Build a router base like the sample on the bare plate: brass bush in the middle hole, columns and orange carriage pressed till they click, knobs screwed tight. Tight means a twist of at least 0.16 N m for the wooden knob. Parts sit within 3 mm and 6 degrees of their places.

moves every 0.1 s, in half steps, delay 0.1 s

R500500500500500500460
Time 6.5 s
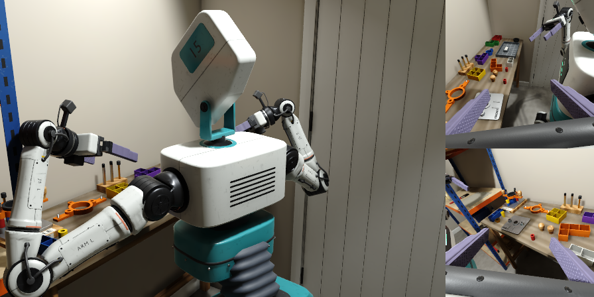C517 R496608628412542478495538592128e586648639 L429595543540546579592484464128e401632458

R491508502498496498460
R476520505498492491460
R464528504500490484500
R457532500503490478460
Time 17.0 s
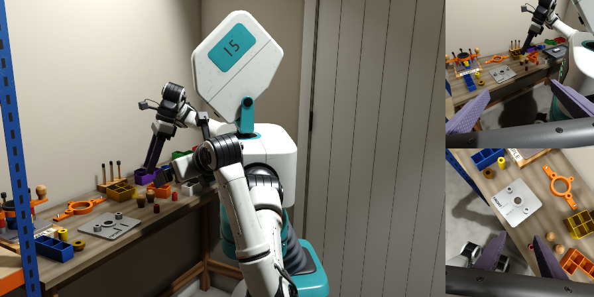C517 R440626608467594490473500596057e463595682 L477595512464546581587484547128e525632436

hold
R487508485500496500500e495494493
R473516467500492500500e491488488
R456524449500488500500e485478476
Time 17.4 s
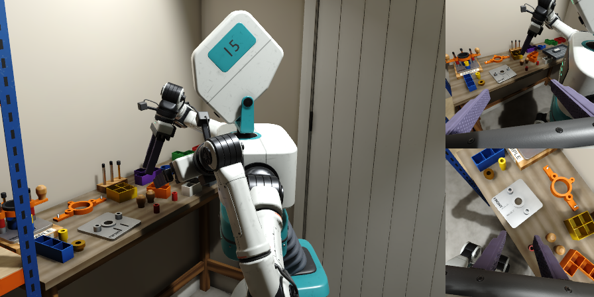C517 R439626607467594490472500596057e462594681 L477595512464546581587484547128e525632436

R445530436500484500500e472490463
R435536426500482502500e460508450
R428540418498480502500
R427542416498480502500
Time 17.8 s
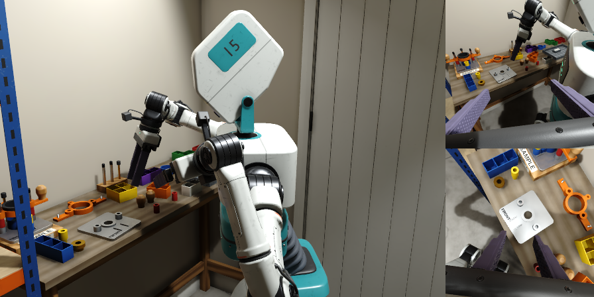C517 R427633593469594487461500592057e456592673 L477595512464546581587484547128e525632436

R427542414498480502500
R429542414500480502500
R429540416500480502500
R427542416497480503500
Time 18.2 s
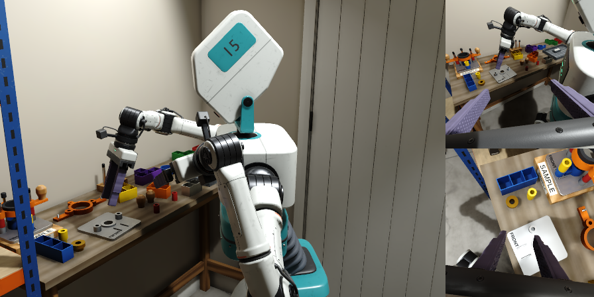C517 R411642575472594483448500585057e447597658 L477595512464546581586484547128e525632436

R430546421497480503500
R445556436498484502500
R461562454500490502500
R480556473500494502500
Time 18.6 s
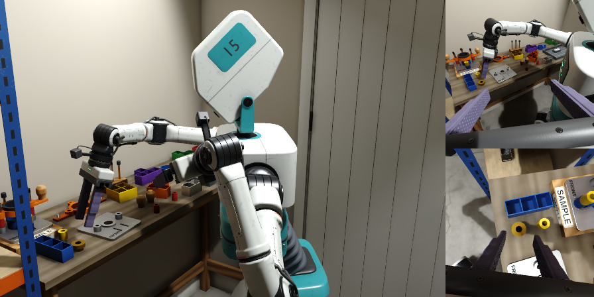C517 R397652559474594478437500577057e442602642 L477595512464546581586484547128e525632436

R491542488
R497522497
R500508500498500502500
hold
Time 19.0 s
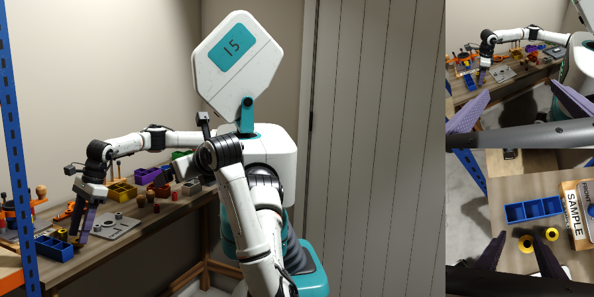C517 R394661555474594478435500576057e442607638 L477595512464546581587484547128e525632436

hold
R500476502
R498456510500504500500
R489454532500518500500
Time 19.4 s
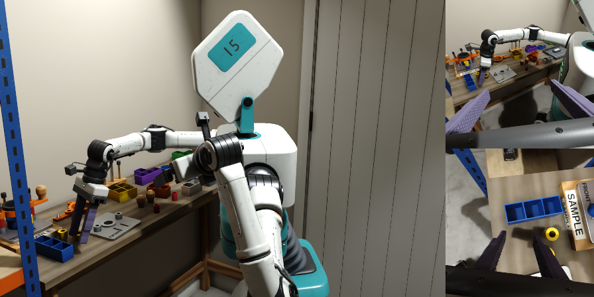C517 R394660555474594477435500576057e442606639 L477595512464546581587484547128e525632436

R484468554500532500500
R480496559500534500500
R484526552500528500500
R491544531500516498500
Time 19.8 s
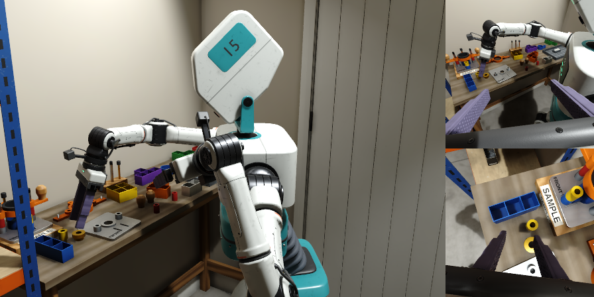C517 R391653565469593482450500587057e443603644 L477595512464546581587484547128e525632436

R498542510500506498500
R500524502
R500510500
hold
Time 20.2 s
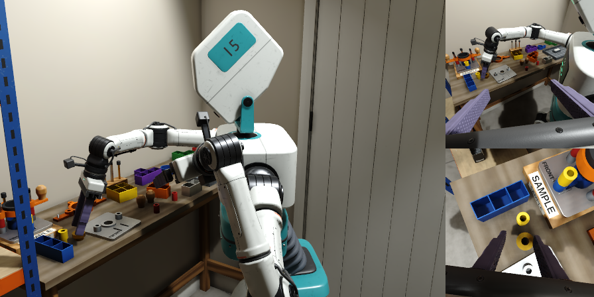C517 R390661569469594485457500590057e443607647 L477595512464546581587484547128e525632436

hold
R497504512500500502500
R493512521
R494522517
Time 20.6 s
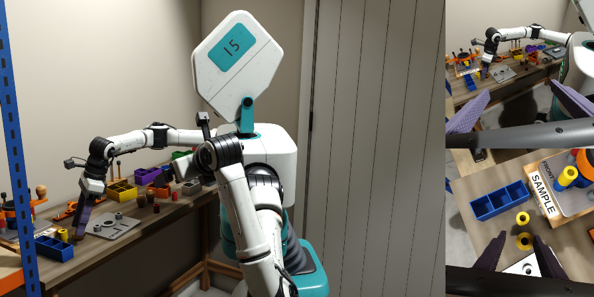C517 R390662570468594485457500590057e443607648 L477595512464546581587484547128e525632436

R498524508
R500516502
hold
hold
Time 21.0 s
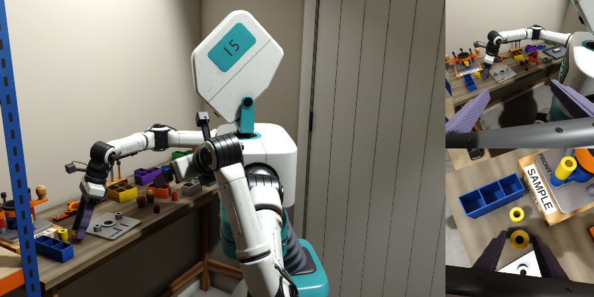C517 R389666572468593485457500590057e444609650 L477595512464546581587484547128e525632436

R500500498502500500460
R500500500502500500460
R500500500500502500460
hold
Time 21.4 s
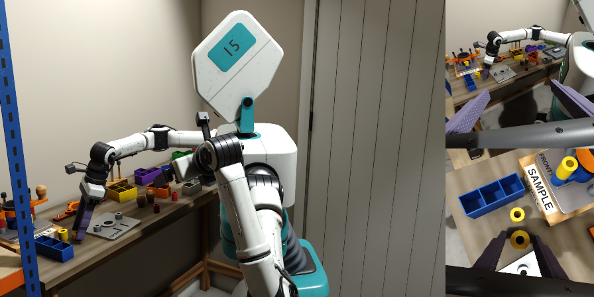C517 R389666572468594485457499590057e444609649 L477595512464546581587484547128e525632436

R500500500500500500460
R500500500500498500462
hold
hold
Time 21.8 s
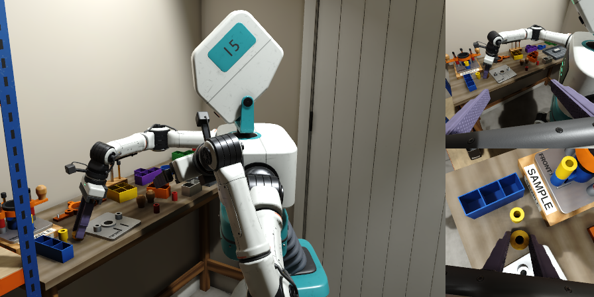C517 R389666572468594485457500590038e444609649 L477595512464546581587484547128e525632436

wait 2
R500478500
R500454500
R503426503
R508412508500502502500
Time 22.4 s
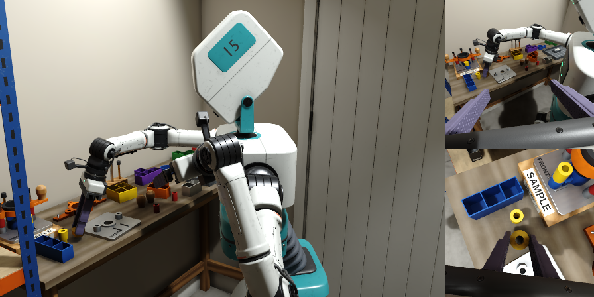C517 R389661572468594485457500590038e444607649 L477595512464546581587484547128e525632436

R521422523499506504500
R535446543499508506500
R553478565496510509500
R563504576495514511500
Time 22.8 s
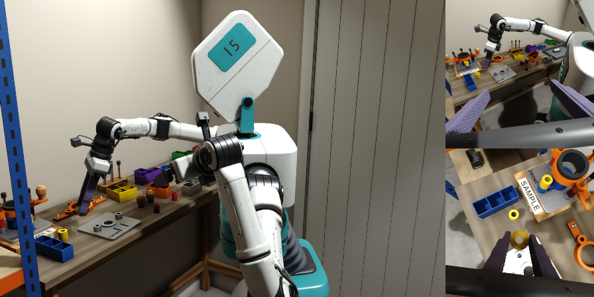C517 R393646577464592485460499592038e446600655 L477595512464546581587484547128e525632436

R560532571496512509500
R547548554497510505500e537522564
R528556531e523522536
R511552513500502500500e511520517
